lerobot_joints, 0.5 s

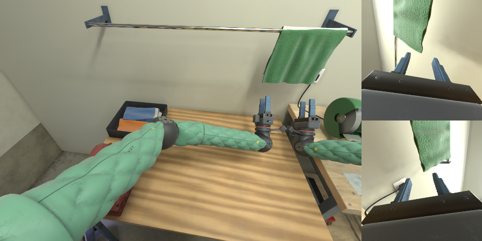R joints 78 70 -118 96 -75 -91 61, 785 -600 1075, 70 -10 71, -70 10 70, 55. L joints 69 -15 -108 60 -61 -93 27, 811 -411 1076, 70 -10 71, 70 -10 -71, 56. Torso joints 766. Base. Head 0 41. Camera 148 -10 1532, 75 1 -66, 0 -100 -1
{"right_j1.pos": 77.9, "right_j2.pos": 69.8, "right_j3.pos": -118.0, "right_j4.pos": 95.8, "right_j5.pos": -74.5, "right_j6.pos": -90.8, "right_j7.pos": 60.6, "right_grip.pos": 50, "left_j1.pos": 68.7, "left_j2.pos": -15.0, "left_j3.pos": -107.9, "left_j4.pos": 60.0, "left_j5.pos": -60.5, "left_j6.pos": -93.0, "left_j7.pos": 26.8, "left_grip.pos": 51, "t1.pos": 765.7, "forward.pos": 0.0, "left.pos": 0.0, "turn_left.pos": 0.0, "pan.pos": 0.1, "tilt.pos": 41.0}

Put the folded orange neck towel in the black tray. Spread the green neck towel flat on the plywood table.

{"right_j1.pos": 79.8, "right_j2.pos": 70.3, "right_j3.pos": -115.9, "right_j4.pos": 96.2, "right_j5.pos": -73.4, "right_j6.pos": -87.2, "right_j7.pos": 59.6, "right_grip.pos": 50, "left_j1.pos": 70.3, "left_j2.pos": -15.7, "left_j3.pos": -106.2, "left_j4.pos": 57.2, "left_j5.pos": -59.8, "left_j6.pos": -90.0, "left_j7.pos": 28.1, "left_grip.pos": 51, "t1.pos": 765.6, "forward.pos": -0.1, "left.pos": 0.0, "turn_left.pos": 0.0, "pan.pos": 0.3, "tilt.pos": 41.1}
